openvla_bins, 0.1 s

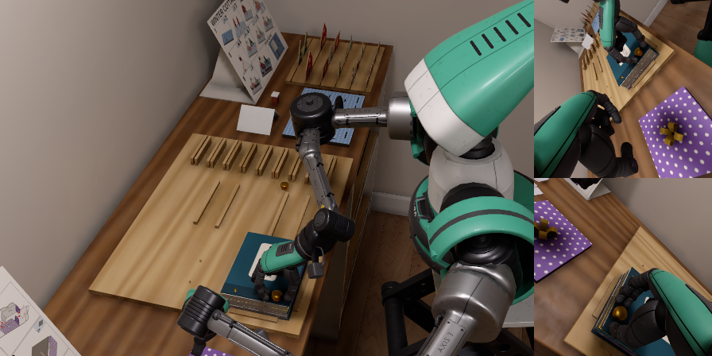R 21 240 1427, 0 79 61, -98 -12 16, 29, tips 15 25 124, 24 69 126, 6 69 126, -10 40 63, -21 39 58. L -116 291 1256, -29 72 63, -27 57 -78, 18, tips 17 -23 107, 17 -70 108, 6 -44 74, -10 -40 66, -21 -39 59. Base. Camera 1923, 0 -80 -60

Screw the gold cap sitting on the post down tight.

128 128 128 128 98 105 79 128 128 128 128 128 128 128 128 128 128 128 129 128 128 128 128 128 128 128 128 128 49 128 128 128 128 128 128 128 128 128 128 128 128 128 128 128 128 128 128
